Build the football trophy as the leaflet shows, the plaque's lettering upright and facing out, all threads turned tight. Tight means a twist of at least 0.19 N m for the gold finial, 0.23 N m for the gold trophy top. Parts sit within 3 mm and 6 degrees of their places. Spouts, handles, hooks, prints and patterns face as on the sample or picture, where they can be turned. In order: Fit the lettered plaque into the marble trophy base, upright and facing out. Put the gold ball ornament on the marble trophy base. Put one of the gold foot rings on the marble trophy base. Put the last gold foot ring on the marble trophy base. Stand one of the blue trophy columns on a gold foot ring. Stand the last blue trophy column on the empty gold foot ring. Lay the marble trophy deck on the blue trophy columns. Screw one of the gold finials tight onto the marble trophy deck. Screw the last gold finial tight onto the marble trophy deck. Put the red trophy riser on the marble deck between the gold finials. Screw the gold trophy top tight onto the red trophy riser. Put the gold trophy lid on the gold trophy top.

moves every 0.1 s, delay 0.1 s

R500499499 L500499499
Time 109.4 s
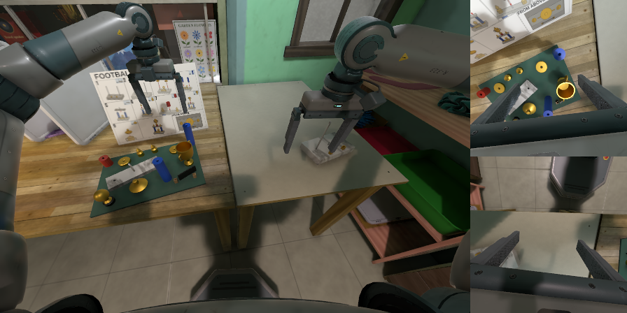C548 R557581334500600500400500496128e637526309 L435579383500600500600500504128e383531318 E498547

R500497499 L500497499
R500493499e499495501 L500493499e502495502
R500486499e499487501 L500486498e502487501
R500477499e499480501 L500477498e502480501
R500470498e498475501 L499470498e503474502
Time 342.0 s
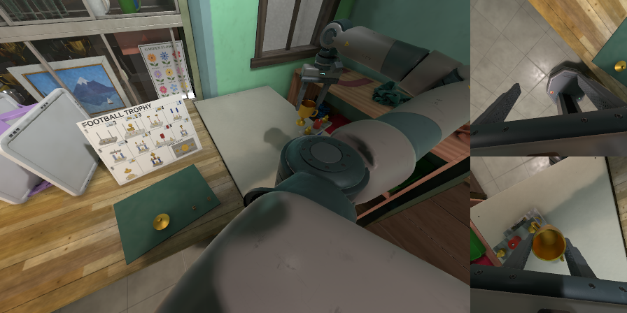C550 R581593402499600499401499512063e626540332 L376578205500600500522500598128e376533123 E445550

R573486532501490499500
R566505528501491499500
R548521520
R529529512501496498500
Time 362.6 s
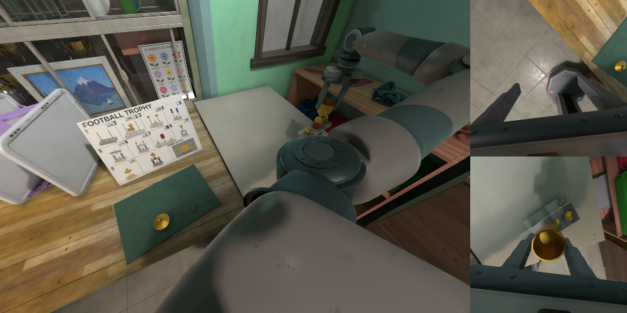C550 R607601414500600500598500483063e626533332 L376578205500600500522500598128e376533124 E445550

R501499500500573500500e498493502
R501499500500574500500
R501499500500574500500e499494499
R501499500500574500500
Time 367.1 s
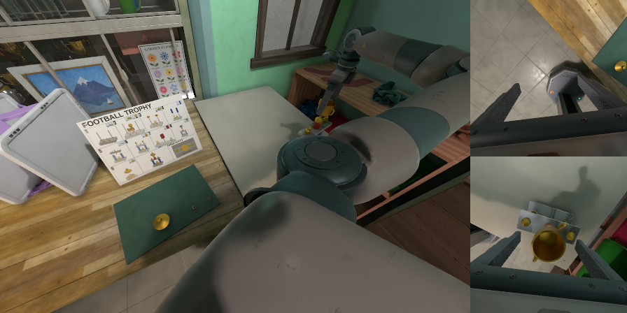C550 R607601414500600500562500579122e626535332 L376578205500600500522500598128e376533123 E445550

R501498499500428500500e500505501
R500498499500428500500
R500499499500428500500e500507502
R500499498500429500500
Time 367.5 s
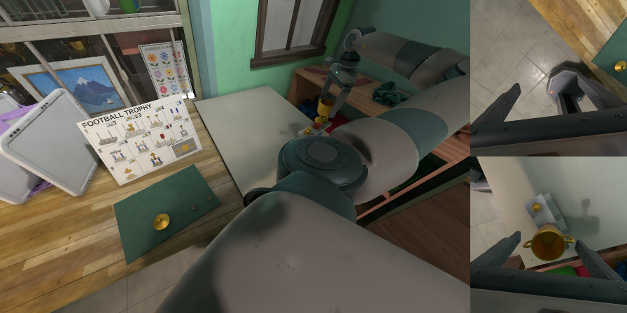C550 R607601415500600500490500600122e626537332 L376578205500600500521500598128e376533123 E445550

R500499498500432500500
R501499499500439500500e500504501
R501499499500456500500
hold
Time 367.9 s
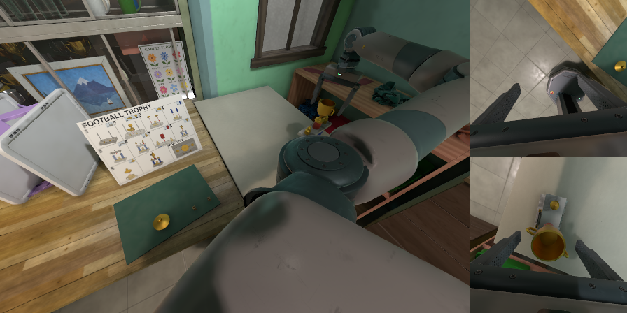C550 R607601414500600500426500568122e626538332 L376578205500600500522500598128e376533123 E445550

hold
hold
hold
hold
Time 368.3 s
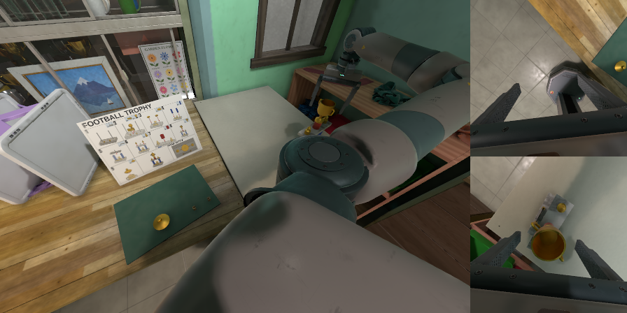C550 R607601415500600500413500550122e626539332 L376578205500600500522500598128e376533123 E445550

R500498498500500500460
R500498498500500500460
R500499498500500500460
R500499498500500500460
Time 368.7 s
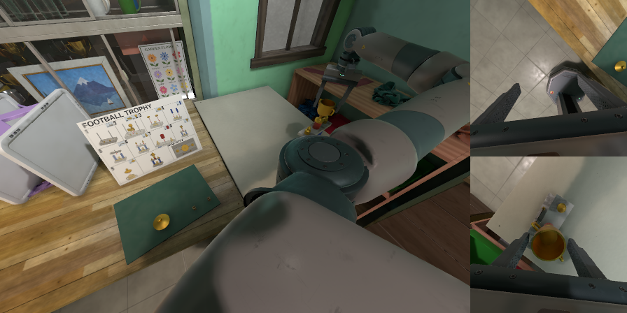C550 R607601414500600500413500550085e626539332 L376578205500600500522500598128e376533123 E445550

R501499499500500500460
R500499499500500500490
R500499499500503500490
R500499499500520500490
R500499499500540500500e500499499
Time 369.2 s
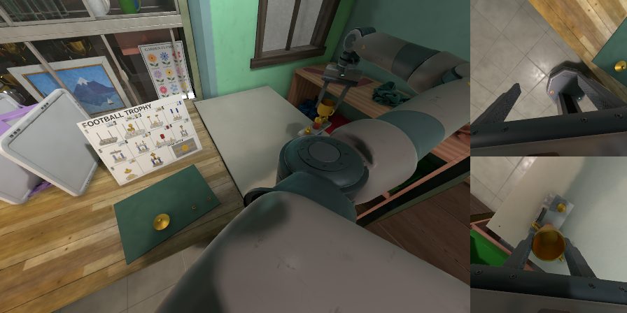C550 R607601415500600500414500551063e626539332 L376578205500600500522500598128e376533123 E445550

R500499499500558500500
R500499499500568500500
R500499499500573500500e500498499
R500499499500575500500
